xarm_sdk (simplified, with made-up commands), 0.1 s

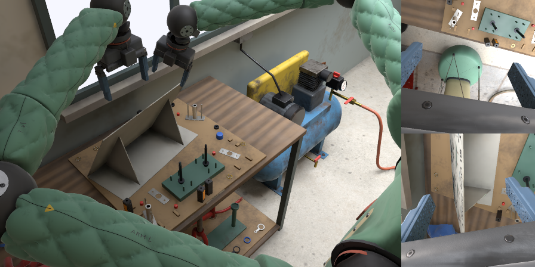R 855 -137 387, 31 4 -95, -89 -33 -31, 91. L 785 74 488, -4 -2 -100, -3 -100 2, 110. Camera 86 550 1050, 51 -55 -66, -74 -67 -1
right.set_servo_cartesian([854.8, -136.7, 386.6, -162.1, -3.8, -71.2])
right.set_gripper_position(701)
left.set_servo_cartesian([784.9, 74.1, 487.8, 179.1, 2.1, -1.6])
left.set_gripper_position(850)

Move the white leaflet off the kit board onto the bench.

right.set_servo_cartesian([865.8, -95.8, 360.2, -160.1, -2.2, -78.3])
right.set_gripper_position(392)
left.set_servo_cartesian([750.2, 79.6, 457.4, 176.9, 5.7, -3.8])
